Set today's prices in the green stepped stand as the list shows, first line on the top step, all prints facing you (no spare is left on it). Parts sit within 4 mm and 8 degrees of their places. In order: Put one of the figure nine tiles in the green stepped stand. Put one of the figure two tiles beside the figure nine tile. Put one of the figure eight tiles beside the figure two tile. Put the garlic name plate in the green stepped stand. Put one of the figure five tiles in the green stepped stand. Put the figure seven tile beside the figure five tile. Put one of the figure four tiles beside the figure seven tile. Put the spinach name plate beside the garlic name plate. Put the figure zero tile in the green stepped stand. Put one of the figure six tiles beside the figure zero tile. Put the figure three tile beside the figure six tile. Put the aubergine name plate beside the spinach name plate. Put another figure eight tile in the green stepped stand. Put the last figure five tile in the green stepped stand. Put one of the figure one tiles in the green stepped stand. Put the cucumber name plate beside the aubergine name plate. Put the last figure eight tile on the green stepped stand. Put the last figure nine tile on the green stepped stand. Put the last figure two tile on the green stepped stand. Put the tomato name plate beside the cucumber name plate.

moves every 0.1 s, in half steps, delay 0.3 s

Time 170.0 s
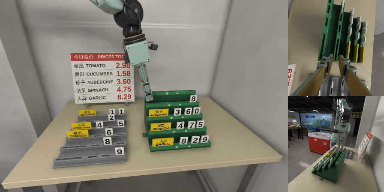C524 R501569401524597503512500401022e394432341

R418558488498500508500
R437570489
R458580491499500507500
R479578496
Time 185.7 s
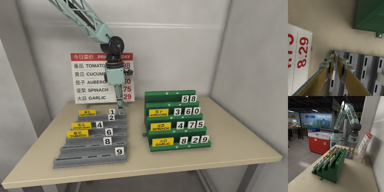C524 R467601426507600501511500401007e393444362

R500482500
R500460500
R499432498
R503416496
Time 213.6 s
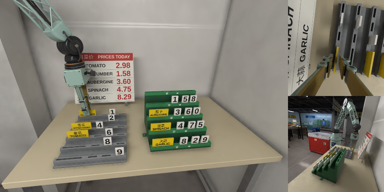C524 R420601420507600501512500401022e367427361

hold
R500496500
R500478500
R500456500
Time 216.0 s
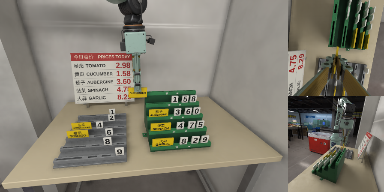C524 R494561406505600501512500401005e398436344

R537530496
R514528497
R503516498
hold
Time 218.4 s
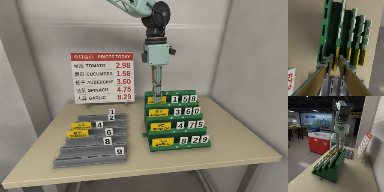C524 R515572403507600501512500401022e412450345

hold
R500480500
R496460497501500497500
R482442487502500495500
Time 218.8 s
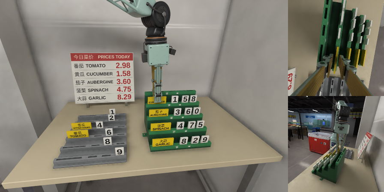C524 R515572403507600501512500401022e412450345

R464444476501500490500
R445474462502500487500
R430514452501500486500
R425542448500500484500
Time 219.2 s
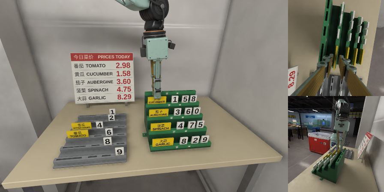C524 R513564402509600501512500401022e408445343

R423544447500500484500
R423544447500500484500
R425546448500500484500
R430544452500500484500
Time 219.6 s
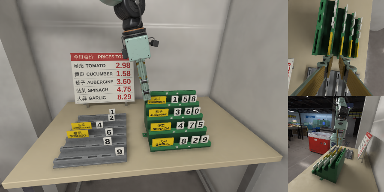C524 R499566392521598503512501401022e392428335

R436540455499502487500
R445534462500502491500
R458526470499500494500
R469522476498500497500
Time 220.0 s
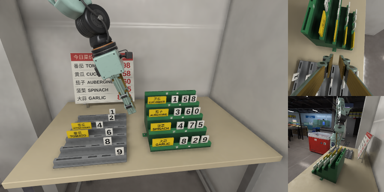C524 R483576381535593505512501401022e379418329

R473520481498502497500
R472520479498502497500
R470520480498500497500
R473522481500500496500
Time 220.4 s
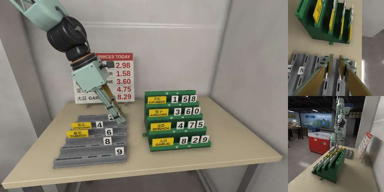C524 R473582374542591506512501401022e374414327

R475526484500500496500
R478526485
R478524485499502498500
R477524483500502496500
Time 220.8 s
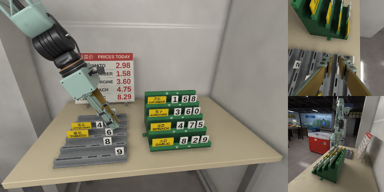C524 R467586370546589506512500401022e373414327

R479532487500500496500
R484544488
R489548492499500498500
R494538497
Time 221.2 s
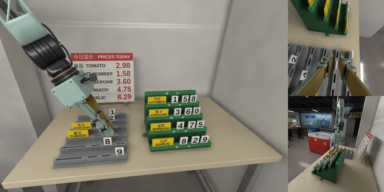C524 R462591366548587506512500401022e373415329

R497524499
R499512498501500502500
hold
hold
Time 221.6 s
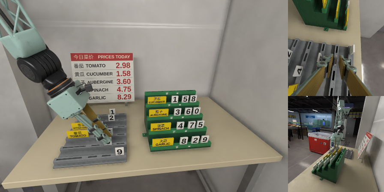C524 R459600365550586506512500401022e379419333

hold
R500500500500500500478
hold
hold
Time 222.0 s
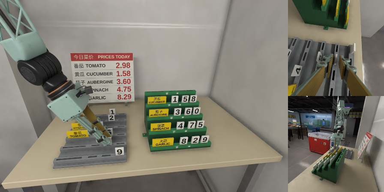C524 R459602365549587506512500401022e380420333

hold
hold
hold
R500492500
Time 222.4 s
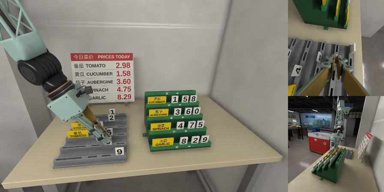C524 R459602365549587506512500401005e380420333

R500474500
R500454500
R503440501
R503434501
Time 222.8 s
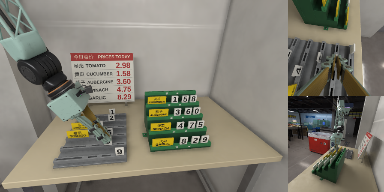C524 R459600365550587506512500401005e379419333

R509436504
R519444510
R527452515
R533452518
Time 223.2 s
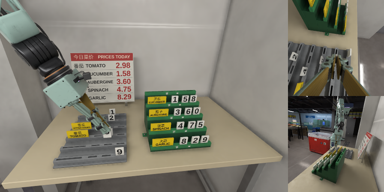C524 R460587365549587506512500401005e370412327

R547452527
R564458538
R578464546
R589462549
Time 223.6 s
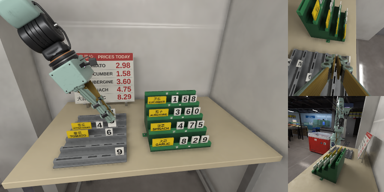C524 R466576368549587506512500401005e365409323

R592462550
R595462552
R594462551
R594462551
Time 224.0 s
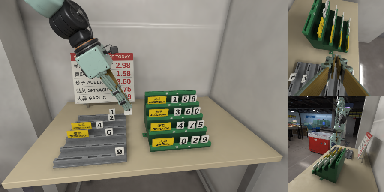C524 R483568379548588505512500401005e370412326

R594464551
R594464553
R595466552
R594466551
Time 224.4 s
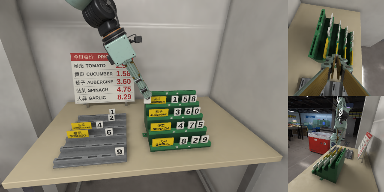C524 R504559390547588505512500401005e380419331

R594466551
R593466552
R595466552
R594466551
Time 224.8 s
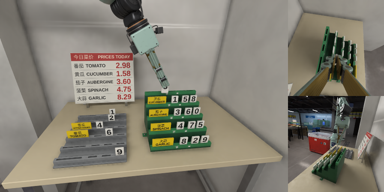C524 R524552402547588505512500401005e392429338

R594476551
R591498548
R577526540
R548552524
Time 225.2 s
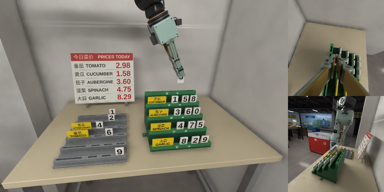C524 R544544414546588505512500401005e405443346

R522556511
R505546502
R499528498
hold
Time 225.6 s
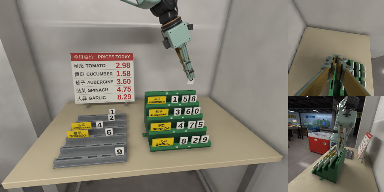C524 R557550421548588505512500401005e418462353

R499502498
hold
hold
hold
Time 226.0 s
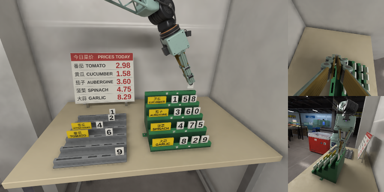C524 R557555421550587506512500401005e417461353

R500502500
R500506500
R500510500
R500512500500498500500
R499510498
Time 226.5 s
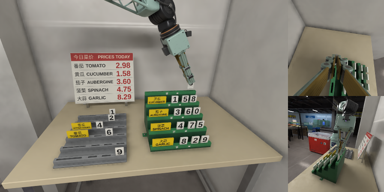C524 R557555421549587506512500401005e418462353

R499510498
R500510500
R501512502
R500512500
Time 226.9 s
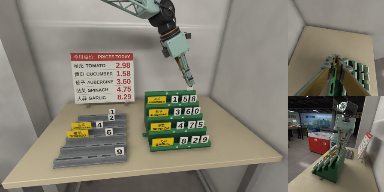C524 R557558421549587506513500401005e418462353

R500510500
R500510500
R500508500
R500506500501500502516
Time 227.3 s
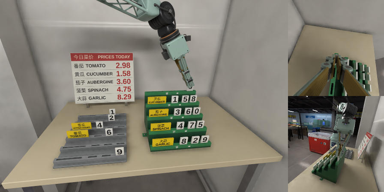C524 R557560421549587506513500401005e418463354

hold
R500504500500500500500
hold
R500498500
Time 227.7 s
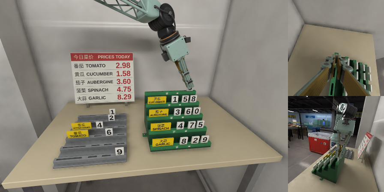C524 R557562421549587506513500401005e418463354

hold
hold
hold
R500480500
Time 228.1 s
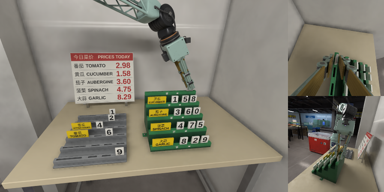C524 R557562421549587506513500401022e418463354

R496460497
R484438488499500503500
R470436475
R448464456500500504500
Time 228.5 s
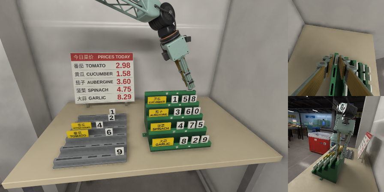C524 R557559421549587506513500401022e418463354

R430498440499500507500
R425524434499500507500
R423532435498502508500
R423532435497502511500
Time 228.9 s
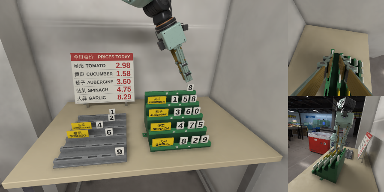C524 R548550414548588507513501401022e412452348

R423534435497500511500
R422534433497500511500
R423534435498502513500
R426534436496502514500
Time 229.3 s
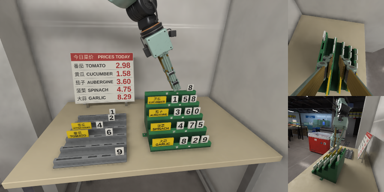C524 R532556400545589506512501401022e401437339

R425534434496500514500
R424534437498500513500
R426534436497502511500
R425534434495502512500
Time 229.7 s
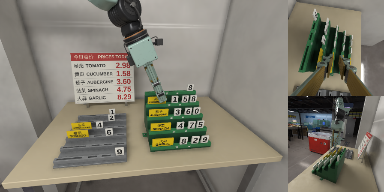C524 R515564385541591506512501401022e393427331

R426534436497500511500
R425534434497500511500
R425534434497502511500
R429542439497502511500
